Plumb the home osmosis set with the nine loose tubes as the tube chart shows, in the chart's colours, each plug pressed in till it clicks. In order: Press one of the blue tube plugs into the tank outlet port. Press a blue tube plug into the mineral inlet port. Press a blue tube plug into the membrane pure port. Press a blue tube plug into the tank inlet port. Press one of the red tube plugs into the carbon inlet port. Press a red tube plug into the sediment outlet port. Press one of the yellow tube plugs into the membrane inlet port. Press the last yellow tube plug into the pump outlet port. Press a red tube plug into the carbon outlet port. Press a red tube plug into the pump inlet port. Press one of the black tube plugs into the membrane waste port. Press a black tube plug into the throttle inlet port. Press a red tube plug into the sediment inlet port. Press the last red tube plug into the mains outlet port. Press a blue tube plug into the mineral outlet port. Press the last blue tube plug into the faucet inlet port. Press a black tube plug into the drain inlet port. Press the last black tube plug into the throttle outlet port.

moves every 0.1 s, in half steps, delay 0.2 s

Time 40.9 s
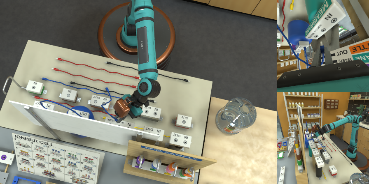C570 R490860345436558450559495419012

R481520498497498510500
hold
hold
hold
hold
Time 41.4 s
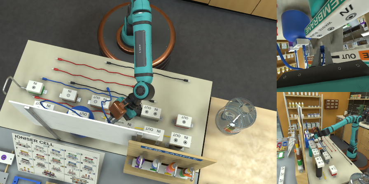C570 R483864344431549447561500420012

hold
hold
hold
hold
hold
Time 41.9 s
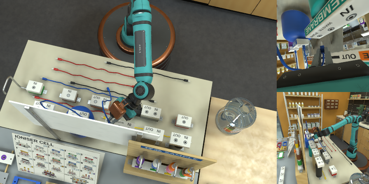C570 R483865344431549447561500420012

hold
hold
hold
hold
hold
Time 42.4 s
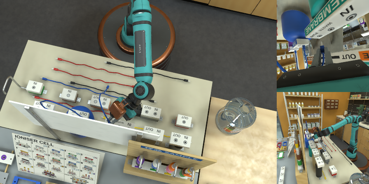C570 R483865344431550447561500420012

hold
hold
hold
hold
hold
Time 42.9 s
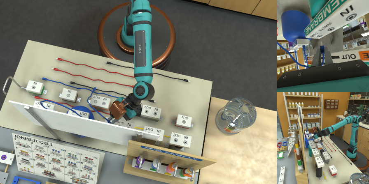C570 R483865344431550447561500420012

hold
R498508503498502503500
R498520503498502506500
R498526503
R498526503499500504500
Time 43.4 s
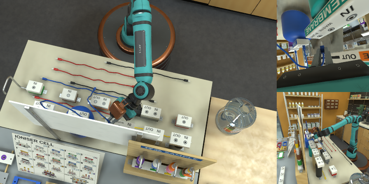C570 R483866344430548447560500420012

R498524503
R498524503499500502500
R498526503
R498526503
R498528503
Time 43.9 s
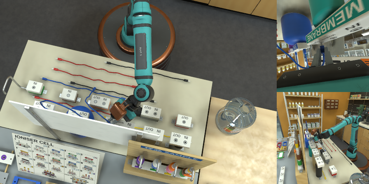C570 R483871344429546447560501420013

R498526503
R498524503
hold
hold
hold
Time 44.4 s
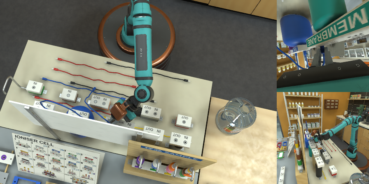C570 R483874344428544446560500420013

hold
R498508503
R498504503
R498502503
hold
hold
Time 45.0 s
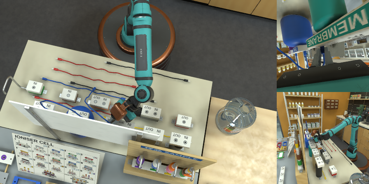C570 R483874344429545447560500420012

R498498503501500498509
R498494503501500498515
R498492503
hold
hold
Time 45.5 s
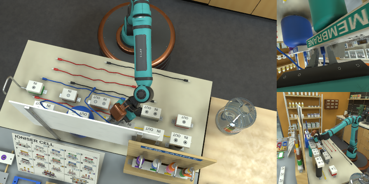C570 R482874344429546447560501420027

R500496503
R500496503
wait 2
R514482518502500497500
R527470538505498494500
R528470569511494486500
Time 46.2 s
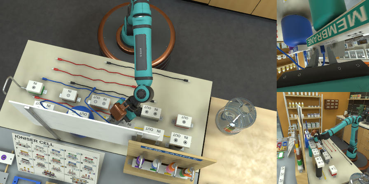C570 R483873344429546447560501420027

R518484596518490479500
R498510612526486472500
R484530617531484471500
R474546616533480470500
R473548614533478471500
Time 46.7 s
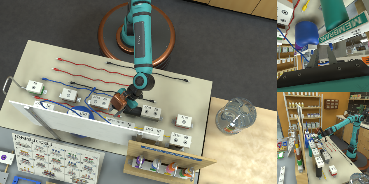C570 R486871359438560449564502424027

R471548612533478470500
R473548611534478471500
R473550611533478471500
R474550612533476473500
R474550616532476473500
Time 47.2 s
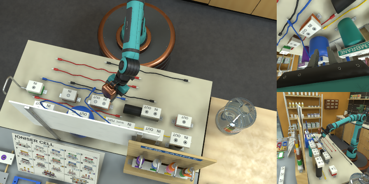C570 R480882383461582459577504436027

R475552614533476474500
R475558609533478474500
R475564596531482474500
R477568569525486480500
R481566539519490484500
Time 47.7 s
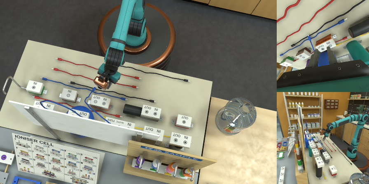C570 R475892403480594472586503448027

R488548516
R494526506506498494500
hold
hold
hold
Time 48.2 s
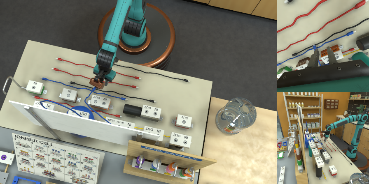C570 R472903410490598481588500453027

hold
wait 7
R481516503499496503494
R460534505500492504500
R438552507497488504500
R430558508495488503500
